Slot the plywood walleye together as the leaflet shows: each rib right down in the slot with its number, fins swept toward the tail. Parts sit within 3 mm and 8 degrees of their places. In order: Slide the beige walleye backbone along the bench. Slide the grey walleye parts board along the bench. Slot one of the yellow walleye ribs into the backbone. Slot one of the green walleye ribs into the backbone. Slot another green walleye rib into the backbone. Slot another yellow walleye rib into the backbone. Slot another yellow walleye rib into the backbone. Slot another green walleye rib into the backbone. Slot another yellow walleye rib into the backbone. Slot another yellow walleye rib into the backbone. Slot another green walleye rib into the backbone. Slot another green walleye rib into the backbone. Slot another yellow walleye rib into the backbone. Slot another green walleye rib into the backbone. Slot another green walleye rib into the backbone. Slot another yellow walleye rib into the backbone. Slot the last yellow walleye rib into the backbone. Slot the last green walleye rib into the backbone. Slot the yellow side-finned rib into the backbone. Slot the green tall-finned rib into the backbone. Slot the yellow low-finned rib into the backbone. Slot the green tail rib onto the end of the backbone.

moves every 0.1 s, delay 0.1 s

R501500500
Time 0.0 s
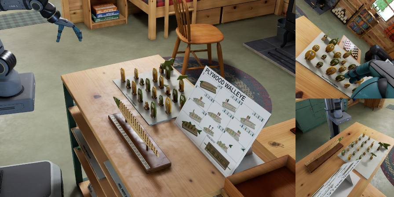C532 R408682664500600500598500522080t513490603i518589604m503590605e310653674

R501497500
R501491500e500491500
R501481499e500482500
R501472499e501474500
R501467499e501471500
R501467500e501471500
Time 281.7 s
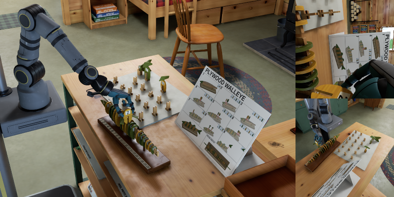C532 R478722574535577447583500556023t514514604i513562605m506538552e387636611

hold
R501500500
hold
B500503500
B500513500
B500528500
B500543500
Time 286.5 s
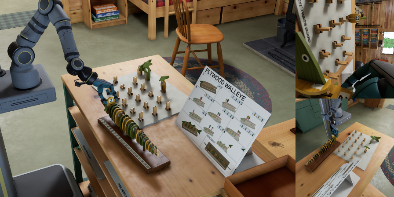C532 R457736617536576445583501555023t514514604i513562605m506538552e389649679

R501505500e506506504
R501505500e505505503
R500505500e506506503
R500506500e506506504
R500507500e507507504
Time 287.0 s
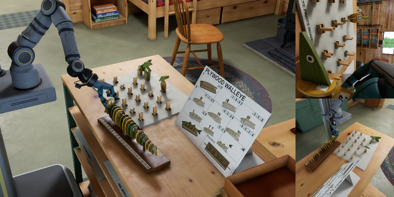C532 R457738617536576445583501555023t514514604i513562605m506538552e392651680

R500507500e507508504
R501507500e507508504
R500507500e507508504
R500507500e507508504
R500507500e507508504
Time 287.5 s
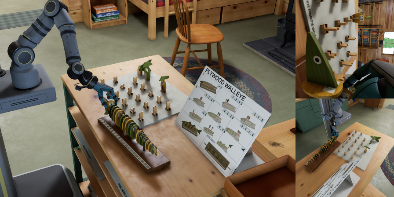C532 R457741617536576445583501555023t514514604i513562605m506538552e394654682

R500507500e506508503
R501506500e506508503
R500506500e506508503
R501506500e506508503
R500506500
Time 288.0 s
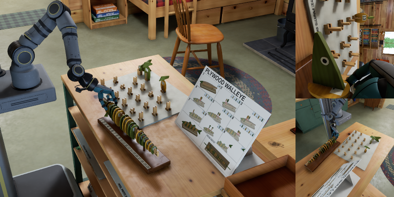C532 R457743617536576445583501555023t514514604i513562605m506538552e397657683

hold
hold
R501500500
hold
hold
R500500499
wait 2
Rt501512498i501488498
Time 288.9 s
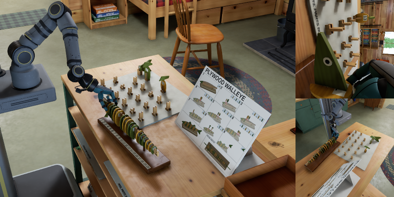C532 R457744617536575445583501555024t513514604i513563605m506538552e397658683

Rt500502500i500498500
Rt500499500i500501500
Rt500498500i500501500
Rt500498500i500501500
Rt500497500i500502500
Rt500494500i500507500m500499503
Rt500495500i500507500m500498506
Rt500497500i500505500m500499507
Rm500499506
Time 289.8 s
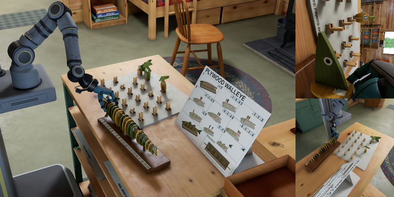C532 R457744617536576445583501555034t512507604i513571605m506536557e397658683

Rm500500504
Rm500500503
hold
hold
R500487500e495498507
R501473502t500503500i500498500e491498516
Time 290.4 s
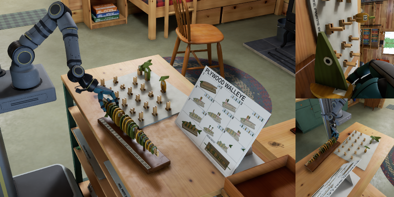C532 R457744617536576445583501555034t512507604i513572605m506536562e397658684

R502460511501496500500t500509500i500492500e484498526
R504456524501492501500t500512500i500489500e478493527
R507464542501485502500t500512500i500488500e473490524
R510477557501481502500t500503500i500497500
R511489567501478503500t501508498i501491498m500500498
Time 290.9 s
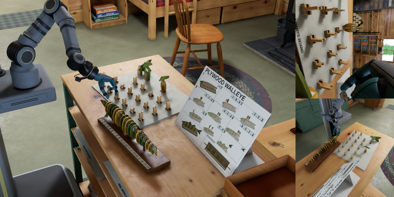C532 R459729628541577450576502565017t512519604i513560606m506536562e389655693

R512496571501476503500t500501500i500498500m499500500
R512499572501475503500t500503499i500495499
R512500570501474503500t501508499i501491498m500500499
R512500569501474503500t500499500i500499500m500500501
R512500568501474504500t501505499i501495499m500500499
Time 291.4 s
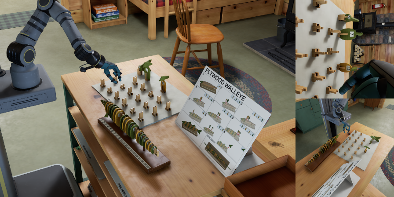C532 R464728656552579467550504587006t513525603i514552604m505536561e381653698

R512500566501474504500t499496501i499506501m500500502e497504507
R512500566501474504500e501506507
R512500565502473503500i499505501e504508507
R511500565502474503500e506509506
R511500564502474503500t500499500e509511505
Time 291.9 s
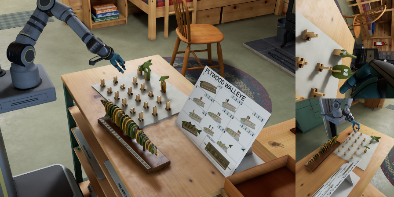C532 R469729683556582487516504599013t512521604i513557605m505536563e381655701

R512500565501474503500e511510502
R512500566501474503500
R513500567501474503500
R513500568502474504500
R513500569502474503500
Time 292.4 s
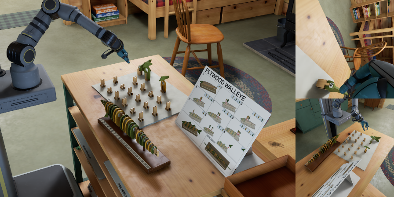C532 R474729713552585509477503597013t512521604i513557605m505536563e386660702

R513500569502475503500
R513500568502477503500
R512500563501480502500e527535501
R511500555501483502500
R508500544501486501500
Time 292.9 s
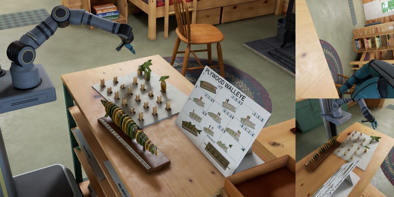C532 R478729739544587524450501587013t512521604i513557605m505536563e396672703

R507500534501490501500
R504500521
R502499510501497500500
R501499503
hold
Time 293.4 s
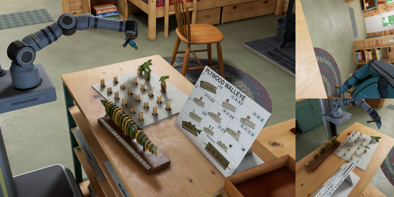C532 R480729746541587528444500583013t512521604i513557605m505536563e401679701

hold
hold
B500496500
B500485500
B501469500
B501454500
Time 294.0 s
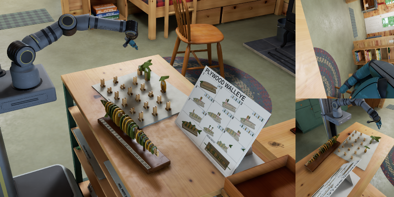C532 R482729742541587528444500583013t512521604i513557605m505536563e403679695

B501444500
B501440500
B501443500
B501451500
B501465500
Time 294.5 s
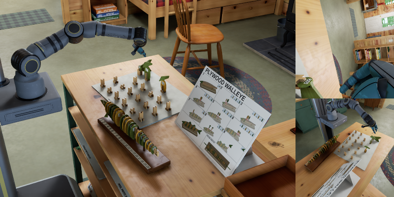C532 R494729718541587529444499583013t512521604i513557605m505536563e416679671

B500482500
hold
hold
hold
hold
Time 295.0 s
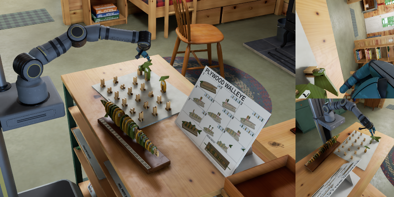C532 R496729713541587528444500583013t512521604i513557605m505536563e418679667

hold
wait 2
Rt500498501i500503501m500500502
Rt500490502i500510502m499500512
Rt500479501i502523501m498514532
Rt501475499i504527498m498541539
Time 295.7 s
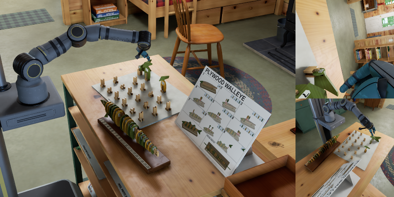C532 R497729713541587528444500583021t512516606i513563607m505536569e418679667

Rt501480498i503519498m499551530
Rt500485498i504512498m500541513
Ri502505499
Rm500508499
Rt500498500
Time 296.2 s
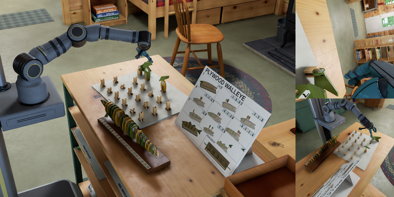C532 R497729713541587528444500583080t513490603i518588605m504587606e418679667

hold
Rm500501500
Rt500506501i500498500m500498500
R500505499t500512501i500493501m500492500
R501512499t500516501i500488501m500488500
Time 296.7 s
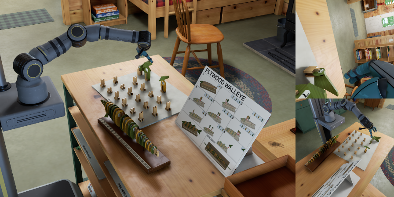C532 R497730713541586528444500583075t513497604i518584605m503585605e418679667

R501518499t500513500i500486500m500488500
R501520499t500512500i500488500m500488500
R501518499t500513500i500489500m500488500
R500514499t500515500i500487500m500488500
R500510499t500506500i500488500m500488500
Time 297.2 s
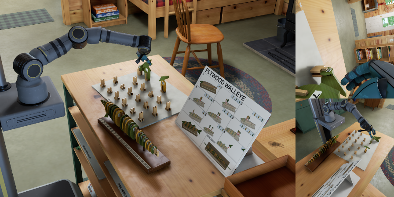C532 R497736713541587528444500583040t513515604i518567605m503568605e418681667

Rt500503500i500495500m500490500
Rt500503500i500495500m500495500
Rt500503500i500495500m500495500
R500499500t500504500m500495500
Rt500504500i500495500m500495500
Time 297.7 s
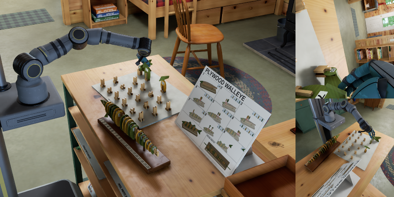C532 R497738713541587528444500583024t513520605i518557605m504557605e418682667

Rt500504500i500495500m500495500
Rt500505500i500495500m500495500
Rt500504500i500495500m500495500
Rt500505500i500495500m500495500
Rt500505500i500495500m500495500
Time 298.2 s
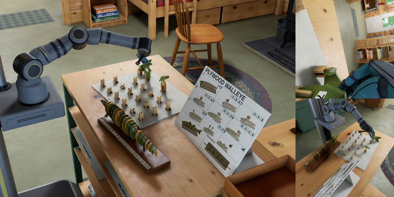C532 R497737713541587528444500583011t513526605i518550606m504550605e418682667

Rt500505500i500494500m500495500
Rt500505500i500494500m500495500
Rt500505500i500495500m500495500
Rt500504499i500497499m500499499
Rt501509497i500495497m500498498
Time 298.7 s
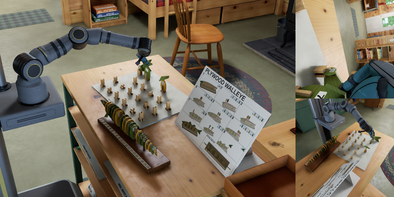C532 R497737713541586529444500583003t513529605i518545606m503545606e418682667

Rt501513495i499492496m500497497
Rt501514495i499494497
Ri499494497
Rt502513495i500495497m500498499
Ri500495497
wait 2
R500486499
R500471499
R500452498500502500500
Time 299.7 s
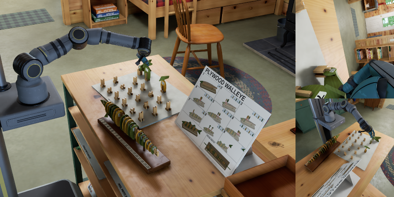C532 R497735713541586528444500583001t513530605i517543606m503544605e418681667

R499440495500506500500
R496436485500512500500e479463503
R493439471499518500500
R489453455499522500500
R486469441500524500500
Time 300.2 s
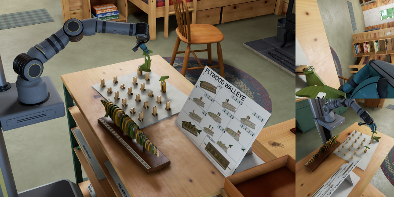C532 R496714707545587522455500589001t513529604i517543606m503545605e410666668

R485485434500526500500e461460499
R484494431500526501500e464467497
R484499432499527501500i500495497m501498500
R485500433499527501500
R486501435499527501500
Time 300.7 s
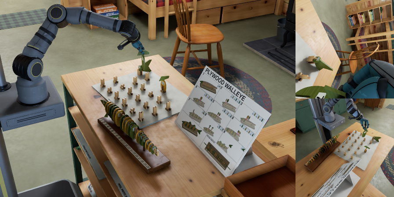C532 R490708679550586504492500600001t512530604i518543606m504545605e396652666

R486501436499526500500e476483493
R486501437499526500500e479486494
R486500437499526500500e481489496
R487500437499527501500e484491496
R487500436499527501500e487494497
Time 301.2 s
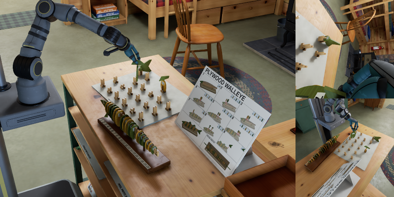C532 R485708656549586488524500597001t512529604i518542605m504545606e387646663

R487500436499527501500e491497499
R487500435499526500500e494499500
R487500434500526500500e499500501
R487500432500526500500
R486500431499526500500
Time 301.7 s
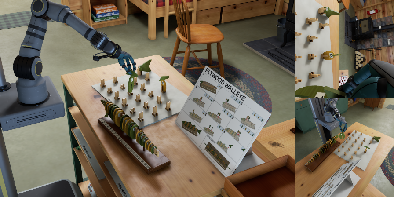C532 R479708630541587471557501582001t512529604i518542605m504545606e385645663

R486500431499525500500
R487500437499522500500
R489500444499519500500
R491501455499515500500
R494502465500511500500
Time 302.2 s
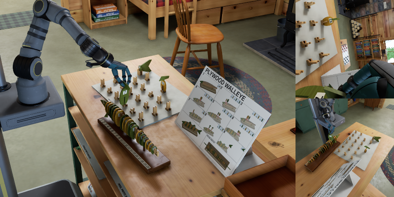C532 R474708605530586460579501561002t512529604i518542605m504545606e389645660

R496502478500507500500
Rt503513495i499495497m500497498
hold
hold
hold
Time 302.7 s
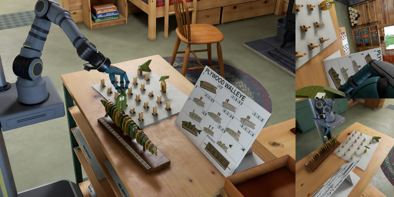C532 R472709597527586457584501554001t513529604i518542605m504545605e390645658

hold
R500502500500501499500
R500505500501503498500
R499507500502504497500
R499507501502504496500
R499507500502504496500e499500502
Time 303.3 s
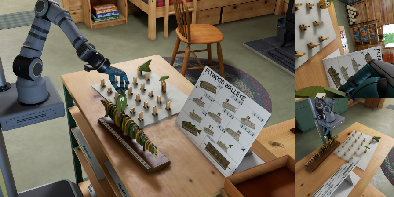C532 R472710597527586457585498552001t513529604i518542605m504545605e390645658

R499507501502504496500
R500507500502504497500t504514496i500496497m500498499
R500507500
R500507500
R500507500i499492496
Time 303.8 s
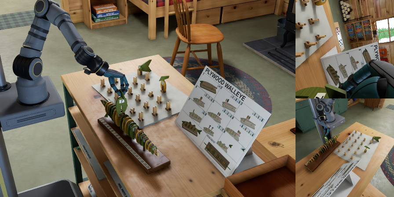C532 R471713598529586458588493548001t514531604i518545606m504545605e390645658

R501500500
hold
hold
Rt501510496
hold
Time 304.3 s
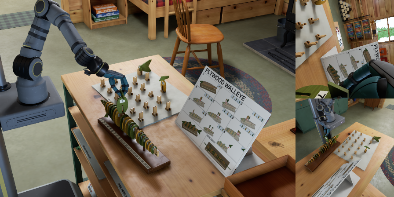C532 R472713598529586458588493547001t515532604i518545605m504546605e390645658

hold
R500495500
R500490500
R500487500
R500487500
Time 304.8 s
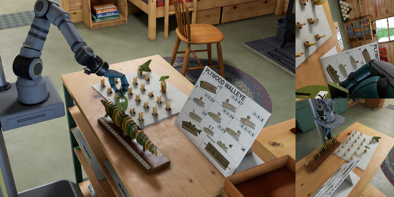C532 R471711598529586458588493547001t515531604i518545605m504546605e389645659

Rt500511496
hold
hold
hold
hold
R501502499500497499500
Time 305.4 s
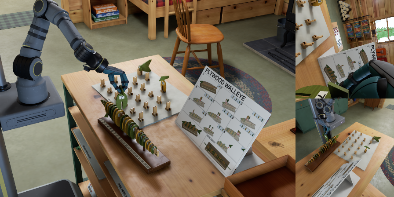C532 R471709598529586458588493547001t514532604i518545605m504546605e389645660

R500505498500495499500
R500507498499492499500
R500507498499492499500t499510496
R500507499499491499500
R500507498499492499500
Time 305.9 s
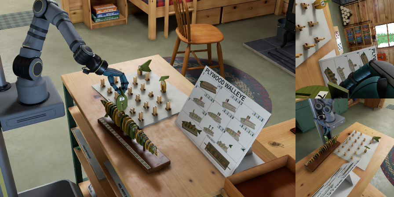C532 R471711597534585460583492555001t514531604i518545605m504546605e389643655

R499508498499493500500
R500508499499494500500
R500508500
R500507500500498500500
R500507500
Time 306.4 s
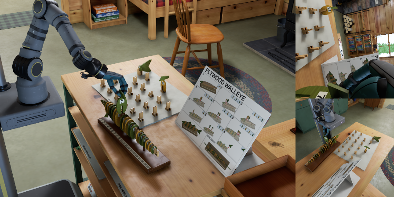C532 R471714597537585462579493561001t514531604i518545605m504546605e390642652

R500508499
R500508500
R501508500
R501507500
R501507500
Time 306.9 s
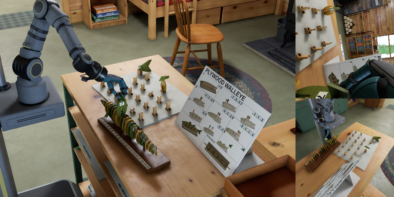C532 R471717597537585462579493561001t514531604i518545605m504546605e392642650

R500508500
R500508500
R500508500
R501507500
hold
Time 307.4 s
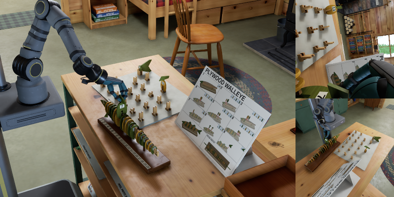C532 R471720597537585462579493561001t514531604i518545605m504546605e393642650

hold
R500501500
hold
Rt500510497m500496498
hold
R501501500500501499500
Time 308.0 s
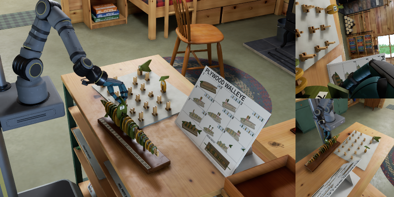C532 R471721597537585462579493561001t513531604i518545605m504546605e394642650

R500502501501502499500
R500504501501503498500
R500505501501503498500
R501506500501503498500
R501506500
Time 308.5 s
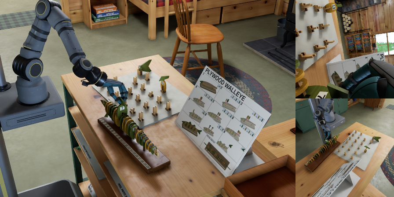C532 R471723597538584462580490559001t513531604i518545605m504546605e394642650

R501506500
R500505500
R500505500
R500505500
R500505500
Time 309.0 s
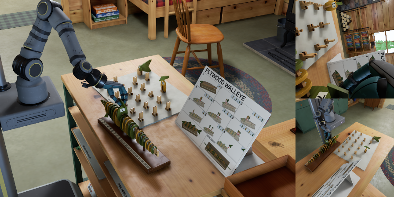C532 R471725597538584462581490558001t513531604i518545605m504546605e395643650

R501506500
R501506500
R501507500
R500507500
R500507500
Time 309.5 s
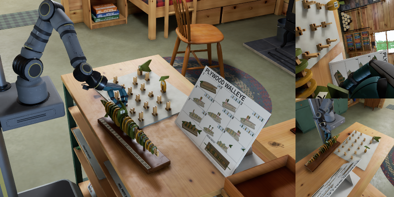C532 R471727597538584462581490558001t513531604i518544605m504546605e397644650

R500508500
R501508500
R501508500
R501507500
R500507500
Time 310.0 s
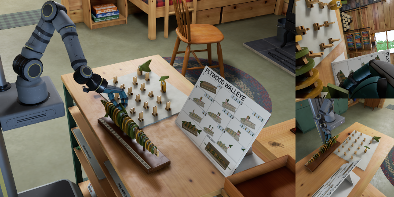C532 R471730597538584462581490558001t513531604i518544605m504546605e399646650

R500507500
R500508500
R501507499
R501506499
hold
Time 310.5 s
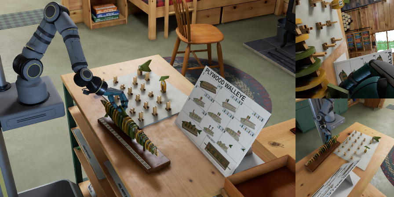C532 R471733597538584462581490558001t513531604i518544605m504546605e402647650

R500502500
R500500500
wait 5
Rt501508498i499494498
Rt500503499i500498499m500499499
Rt500499500i500501500m500501500
Rt500499500i500501500m500502500
Rt500498500i500502500m500502500
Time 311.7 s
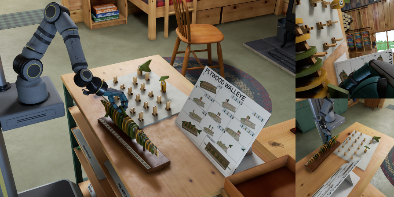C532 R471733597538584462581490558005t513529604i518546605m504547605e402647650

Rt500498500i500502500m500503500
Rt500495500i500507500m500506500
Rt500496500
Rt500498500
hold
hold
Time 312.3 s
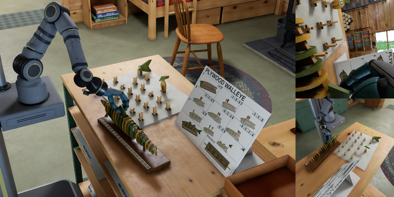C532 R471733597538584462581490558015t513525604i518553605m504553605e402647650

hold
R501486500t500496500i500505500m500504500
R501474502500499500500
R506464516499493500500
R511465532499487499500
R518475549498480499500
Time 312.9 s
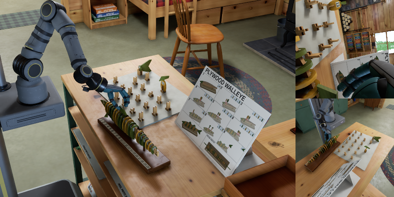C532 R472726599540584463579490561023t513522604i518558605m504557605e394643650

R522487559498477498500
R523496563498475498500
R523500564498474498500
R522501562498473498500
R522502560498473498500e513511513
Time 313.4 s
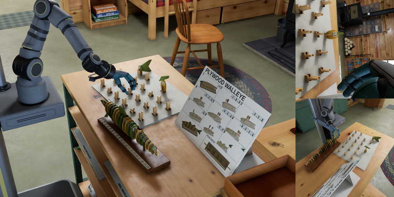C532 R480721622551582474556490582023t513521604i518558605m504557605e392643653

R522502558498473498500
R522502557498474498500
R521502557498474498500
R521502556498474497500
R521503556498474497500
